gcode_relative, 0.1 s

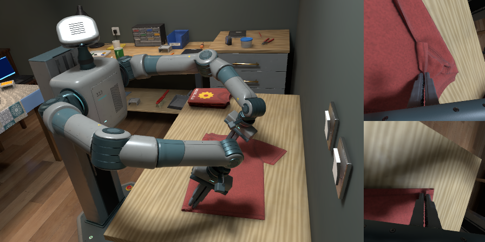R 608 -258 826, -49 -9 -87, -85 -16 49, 4. L 630 101 828, -46 18 -87, -82 30 50, 4. Base. Camera 916 -883 1572, -39 77 -51, 91 39 -10

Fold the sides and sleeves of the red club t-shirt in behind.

T1 G91 G1 X-0.2 Y-0.1 Z-0.5 A0.0 B0.0 C0.0 S3.7
T2 G91 G1 X0.0 Y0.0 Z0.0 A0.0 B0.0 C0.0 S4.0
